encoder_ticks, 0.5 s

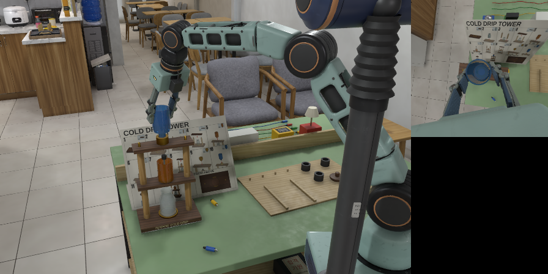R joints -61 31 -1 62 -9 62 22, 404 571 397, 33 29 -90, 65 -76 0, 56. Torso joints 330. Base. Camera -659 359 805, 91 6 -41, 6 -100 -2
1359,2401,2040,2758,1948,2756,2298,56,330,0,0,2048

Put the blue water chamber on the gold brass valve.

1358,2403,2038,2779,1947,2733,2302,47,330,0,0,2048
